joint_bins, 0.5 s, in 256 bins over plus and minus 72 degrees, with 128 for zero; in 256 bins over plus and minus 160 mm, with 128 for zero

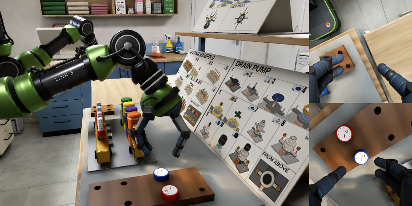R joints 1 4 107 -18 -75 -154, 540 -261 106, 0 0 -100, -88 47 0, 50, tips 0 -34 145, 12 33 146, -12 33 147. L joints 27 -3 125 -20 -86 -152, 410 430 163, 0 0 -100, 51 86 0, 60, tips 0 39 145, 12 -38 147, -12 -38 147. Torso joints 736. Base. Camera 404 -755 377, 23 93 -30, 97 -25 -2

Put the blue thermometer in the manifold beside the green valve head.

128 126 120 127 138 131 101 128 128 128 128 128 128 128 128 128 128 128 128 128 128 128 122 128 128 128 128 128 128 128 128 128 128 128 128 128
